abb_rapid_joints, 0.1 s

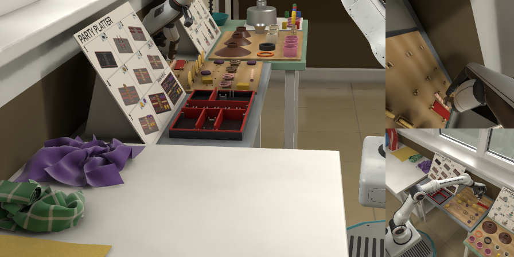R joints 13 32 69 -31 46 -34, 800 -239 789, -2 -52 -85, 99 12 -10, 0, tips 21 54 177, 23 79 178, 9 62 104, -14 57 93, -30 55 84. Torso joints 207. Base. Camera 168 1582 1266, 27 -89 -35, -96 -28 -4
MoveAbsJ [12.8,32.1,68.8,-30.7,46.3,-33.8], vmax, fine, tool0;
g_MoveTo 0.0;
Set_thumb [21.0,54.1,176.7];
Set_index [22.8,79.0,178.4];
Set_middle [9.0,61.8,104.4];
Set_ring [-13.9,57.3,93.2];
Set_little [-30.3,55.5,84.1];
Set_torso [207.4];
Set_base [0.0,0.0,0.0];

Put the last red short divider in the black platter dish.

MoveAbsJ [17.3,37.4,58.5,-25.3,55.9,-46.6], vmax, fine, tool0;
Set_thumb [21.1,53.9,176.8];
Set_index [22.5,79.2,178.4];
Set_middle [8.9,61.8,104.6];
Set_ring [-14.0,57.6,93.2];
Set_little [-29.4,54.8,84.1];
Set_base [-0.1,0.0,0.0];
